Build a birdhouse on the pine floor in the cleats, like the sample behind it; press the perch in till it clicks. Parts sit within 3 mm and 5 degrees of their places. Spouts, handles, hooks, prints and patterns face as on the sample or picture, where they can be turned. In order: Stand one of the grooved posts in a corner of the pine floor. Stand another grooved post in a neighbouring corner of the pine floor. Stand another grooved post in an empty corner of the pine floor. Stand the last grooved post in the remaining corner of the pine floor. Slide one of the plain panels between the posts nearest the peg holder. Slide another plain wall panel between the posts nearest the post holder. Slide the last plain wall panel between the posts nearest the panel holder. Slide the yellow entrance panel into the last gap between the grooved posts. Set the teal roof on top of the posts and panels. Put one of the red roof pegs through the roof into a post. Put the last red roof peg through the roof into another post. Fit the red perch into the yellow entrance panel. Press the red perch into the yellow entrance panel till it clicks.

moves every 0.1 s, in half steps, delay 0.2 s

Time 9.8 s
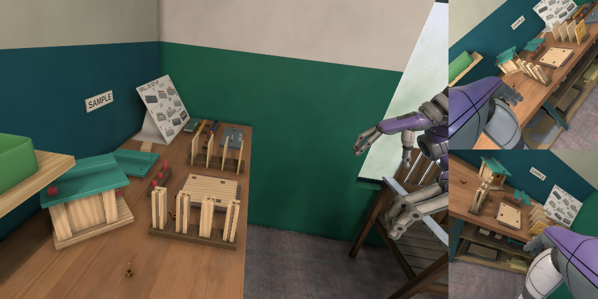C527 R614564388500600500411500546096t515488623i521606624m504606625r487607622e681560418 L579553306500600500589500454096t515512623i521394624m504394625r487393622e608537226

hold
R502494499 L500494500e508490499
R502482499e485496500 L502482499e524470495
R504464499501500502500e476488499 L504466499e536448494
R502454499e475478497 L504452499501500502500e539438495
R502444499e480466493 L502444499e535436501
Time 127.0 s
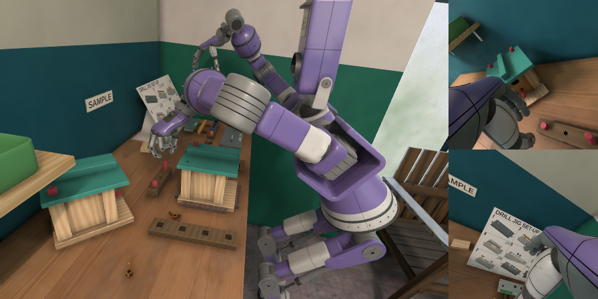C527 R484537521500600500408500539096t515488623i521606624m504606625r487607622e553538543 L460595413501600500580499560028t515474624i523432625m507432625r490460566e509533360

L487566488e488528503
L491540493
L495518498
hold
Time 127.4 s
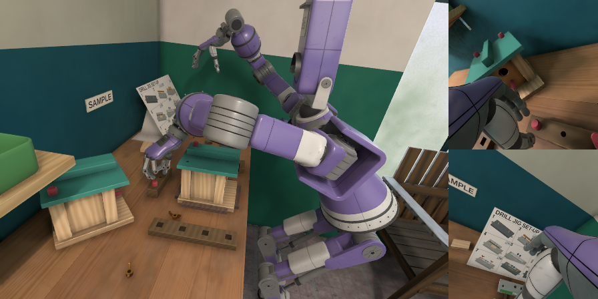C527 R483537521500600500408500539096t515488623i521606624m504606625r487607622e553538543 L456609410500600500580500560028t515474624i523432625m507432625r490460566e506539359

L500500500
hold
L500502500
L492510501
L486520503498498501500t500499501i500503500m499503500
L488528503t500496501i500505500m499505500
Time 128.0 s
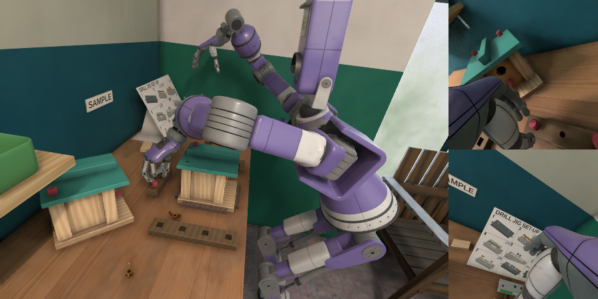C527 R484537521500600500408500539096t515488623i521606624m504606625r487607622e553538543 L456610410500600500580500560028t515474624i523432625m507432625r490460566e506540359

L494528502t500496500m500505500
L497518499t500494500i500505500m500505500
Lt500495500i500505500m500505500
Lt500496500i500505500m500505500
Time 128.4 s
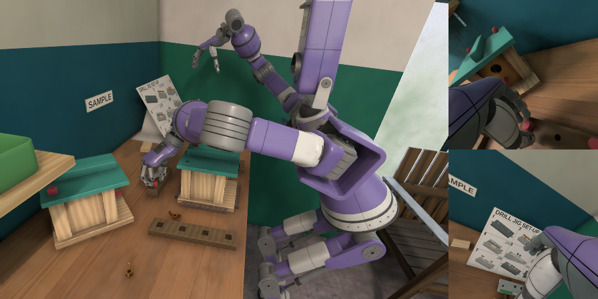C527 R483537521500600500408500539096t515488623i521606624m504606625r487607622e553538543 L454616411500600499579500561018t515471624i523437625m506437625r490460566e504543361

Lt500495500i500505500m500505500
Lt500499500i500501500m500501500
Lt500493498i500503499m500502498
Lt501488496i499505498m500505497r500500497
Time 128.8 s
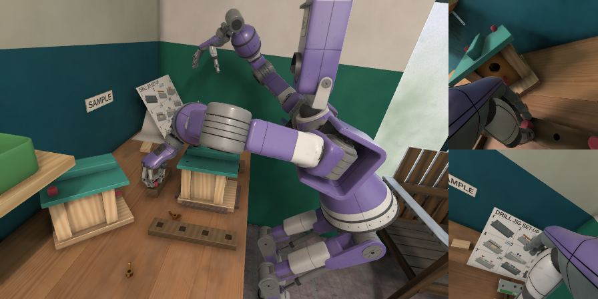C527 R484537521500600500408500539096t515488623i521606624m504606625r487607622e553538543 L454616411500600500579500561012t515468625i524441626m506441626r490460566e504543361

Lt501484494i499507497m500507496
L500498500t501486495r500500497
L500486500t501486495i498508497m499508497r500500497
L500472500t501486496
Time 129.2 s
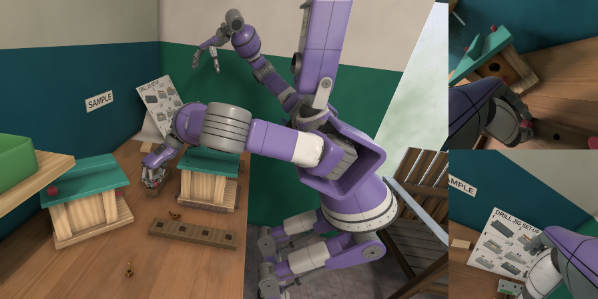C527 R484537521500600500408500539096t515488623i521606624m504606625r487607622e553538543 L454616411500600500579500561010t515466624i524441625m507441625r490460563e504543361

L502456499r500500497
L504442500e513468495
L513422499r500499497e520456490
L523410497e525452486
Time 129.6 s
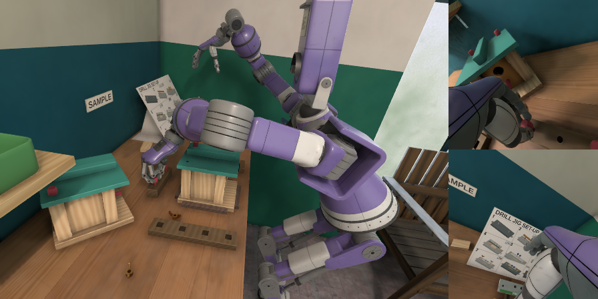C527 R483537521500600500408500539096t515488623i521606624m504606625r487607622e553538543 L454609410500600500579500561010t515466624i523441625m506442625r490460560e506539360

L529402497e528452483
L535404495r500499498e529456482
L548412492500500500500e532458479
L564428488e535462473
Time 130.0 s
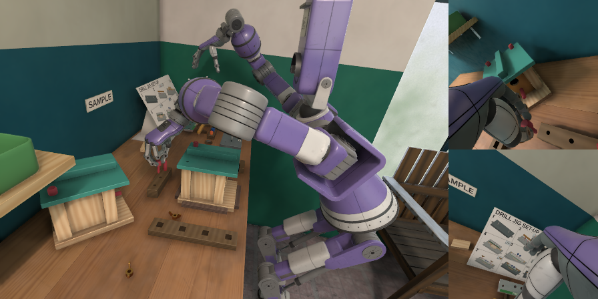C527 R484537521500600500408500539096t515488623i521606624m504606625r487607622e553538543 L460587410499600500579501561010t515466624i523441625m506442625r490458557e511529357

L576452485e527482466
L580474485e516502466
L566492487
L544500491
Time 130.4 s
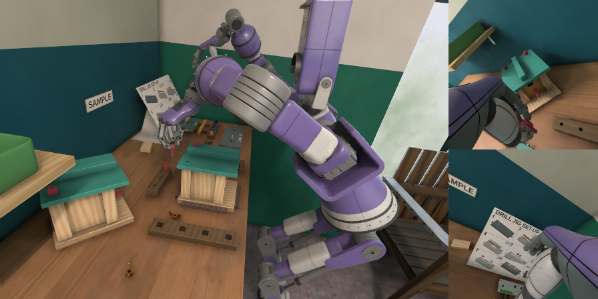C527 R484537521500600500408500539096t515488623i521606624m504606625r487607622e553538543 L473577407499600500579501561010t515466624i523441625m506442625r490458556e517525350

L520502496
hold
hold
L500502500
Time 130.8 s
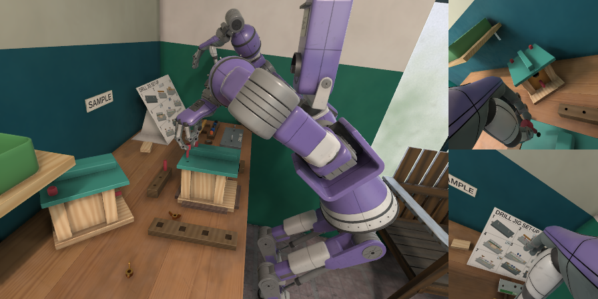C527 R484537521500600500408500539096t515488623i521606624m504606625r487607622e553538543 L481576406499600500579501561010t515466624i523441625m506442625r490458556e518525348

hold
L499504498
L499508498501500497500
L497512499
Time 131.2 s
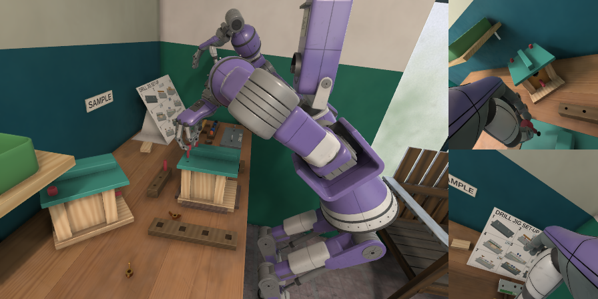C527 R484537521500600500408500539096t515488623i521606624m504606625r487607622e553538543 L481577406500600500579501561010t515466624i523441625m506442625r490458556e518526348

L497512499501500497500
L499510498501500497500
L500512500
L500518500
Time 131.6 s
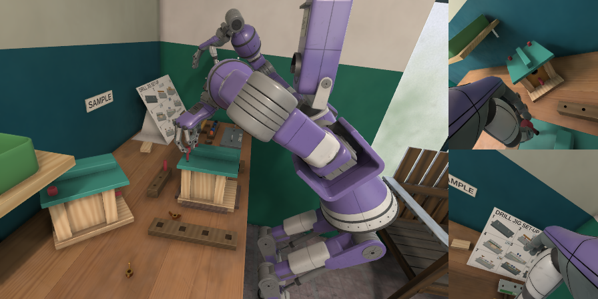C527 R483537521500600500408500539096t515488623i521606624m504606625r487607622e553538543 L481579405502600501579498561010t515466624i523441625m506442625r490458556e518527347

L500524500
L500532500
L500540500
L500542500
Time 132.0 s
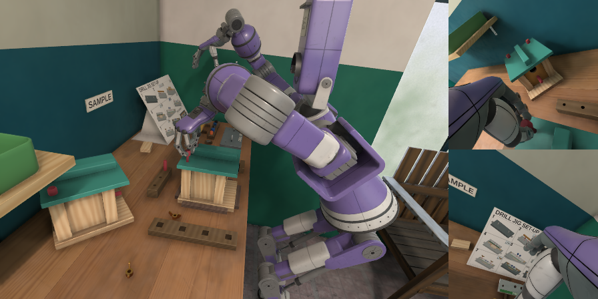C527 R484537521500600500408500539096t515488623i521606624m504606625r487607622e553538543 L481583406501600501579499561009t515466624i523441625m506442625r490458556e517529347

L500534500
L500522500
hold
hold
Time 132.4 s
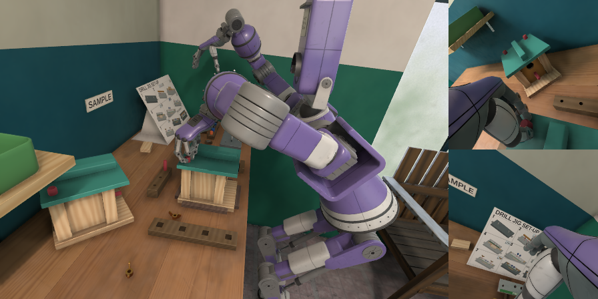C527 R484537521500600500408500539096t515488623i521606624m504606625r487607622e553538543 L481587406501600501579499561009t515466624i523442625m506442625r490458556e515531347

hold
L499508498t500493498i500504499m500503499
L499504498t501500500i500500501m500501500
Lt500501500i500499500m500499500
L500500500t500501500i499498500m500498500
L500486500t500501500i500497500m500497500e506488500
L498470501500502500500t500499500i500500499m500501500e511480500
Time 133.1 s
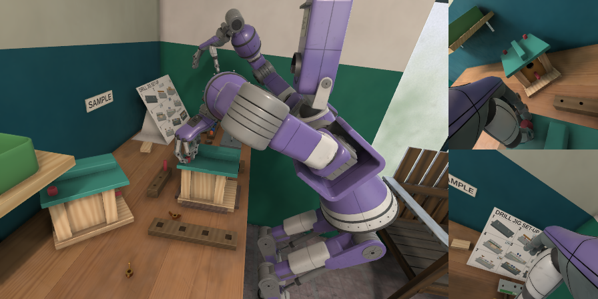C527 R484537521500600500408500539096t515488623i521606624m504606625r487607622e553538543 L481587405502600501579498561013t515468625i523440625m506441625r490458556e515531347

L494456507500510500500t500504500i500495500m500495500r500500501
L490456513500520500500m500495500r500501505
L483472517500530500500m500494500r500501506
L478488521501536502500r500501505e496516491
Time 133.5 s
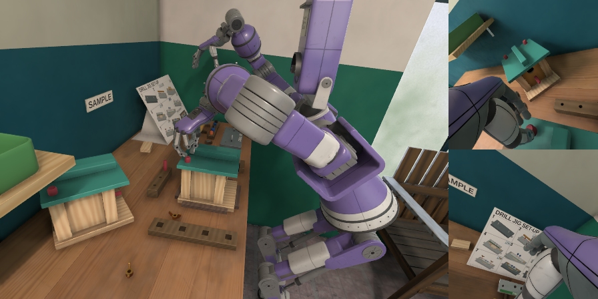C527 R484537521500600500408500539096t515488623i521606624m504606625r487607622e553538543 L480580407502600501583498555020t515471625i523436625m506437625r490458557e517528347

L477498522501538502500r500501505e489530489
L477500522501540502500i501499500r500501504
L477500522501540502500
L479500523501540502500r500500502e490532491
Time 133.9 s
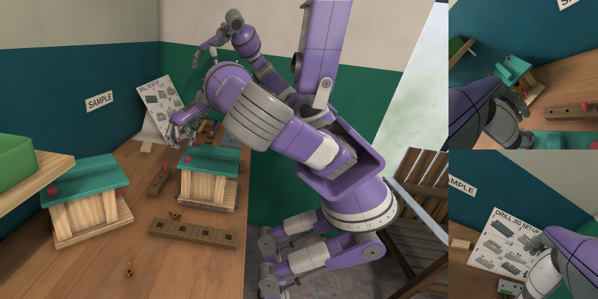C527 R483537521500600500408500539096t515488623i521606624m504606625r487607622e553538543 L475578411501600500595499531023t515472625i523434626m506434625r490460564e516532345

L477502524500540500500e489532494
L477502522500540500500e493524494
L478502521501540502500
L478502521503540501500
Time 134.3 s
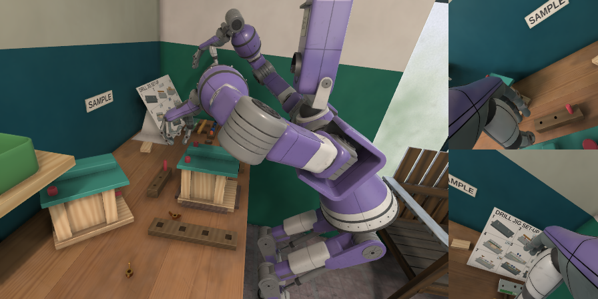C527 R483537521500600500408500539096t515488623i521606624m504606625r487607622e553538543 L470579416501600499600499502024t515473625i524433626m506434625r490460566e514537344

L480504521502540499500
L480506521500540500500
L482508520501540502500
L483510517501538502500
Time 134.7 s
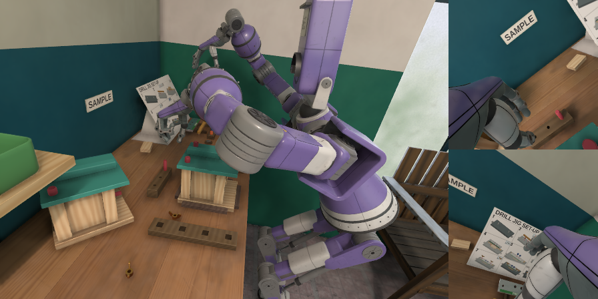C527 R484537521500600500408500539096t515488623i521606624m504606625r487607622e553538543 L466579421501600500596499473024t515473625i524433626m506434625r490460566e513541343

L485512517501538502500
L485512517500540500500e496514500
L484516515500540500500e494514502
L484518515500540500500
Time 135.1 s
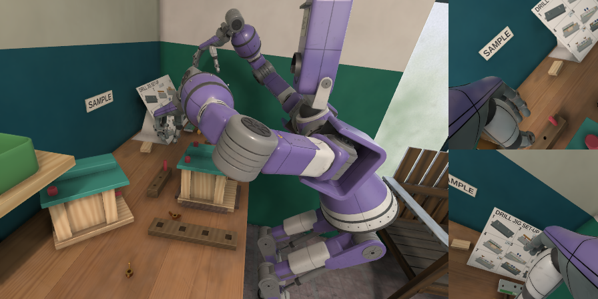C527 R484537521500600500408500539096t515488623i521606624m504606625r487607622e553538543 L462581424500600500585500447024t515473625i524433626m506434625r490460566e512545343

L486520514503540501500
L488520513503540501500
L490524513500540500500
L492524512500540500500
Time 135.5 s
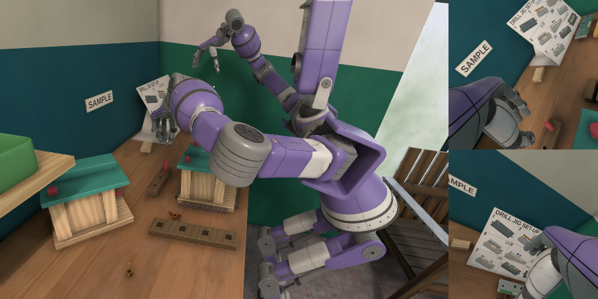C527 R484537521500600500408500539096t515488623i521606624m504606625r487607622e553538543 L459586428500600500563500422024t515473625i524433626m506434625r490460566e510550344

L491526510500540500500
L491528510500540500500
L493530509500540500500
L493530509501540502500e485520523
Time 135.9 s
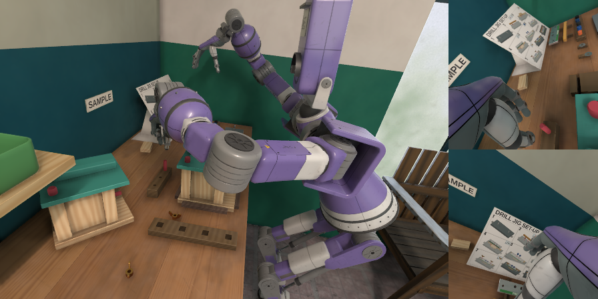C527 R484537521500600500408500539096t515488623i521606624m504606625r487607622e553538543 L458591430500600500542500409024t515473625i524433626m506434625r490460566e507555347

L493530509501540502500
L493532509500540500500
L493532509500540500500
L492530507498538501500
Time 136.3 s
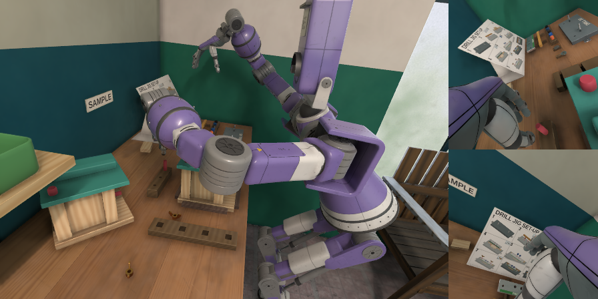C527 R484537521500600500408500539096t515488623i521606624m504606625r487607622e553538543 L456598432500600500511500401024t515473625i524433626m506434625r490460566e504560352

L494526507498534501500
L496522506500528500500
L497512503500516500500
L501504502500506500500
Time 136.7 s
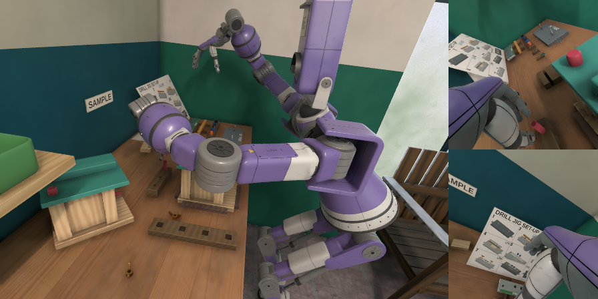C527 R483537521500600500408500539096t515488623i521606624m504606625r487607622e553538543 L455603433500600500489500401024t515473625i524433626m506434625r490460566e502564360

L500500500
hold
L500502500
L507512506
L511522511t500496500i500503500m501502501
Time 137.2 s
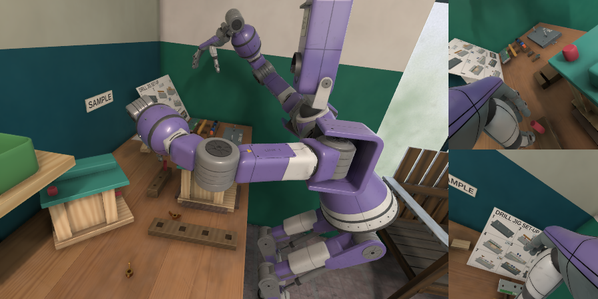C527 R484537521500600500408500539096t515488623i521606624m504606625r487607622e553538543 L455603433500600500487500401024t515473625i524433626m506434625r490460566e501565361

L511530511t500494500i500506500m501504501
L507530506m500505500e502508495
L503520501t500494500i500506500m500506500
L500506500t500495500i500506500m500506500
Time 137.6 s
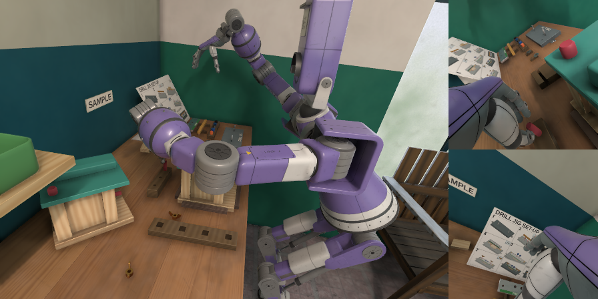C527 R484537521500600500408500539096t515488623i521606624m504606625r487607622e553538543 L457608435500600500487500401017t515469625i524437626m507436626r490460566e502567360

Lt500495500i500506500m500505500
Lt500495500i500506500m500506500
Lt500498499m500502499
Lt500493497i499503498m500503498r500500499
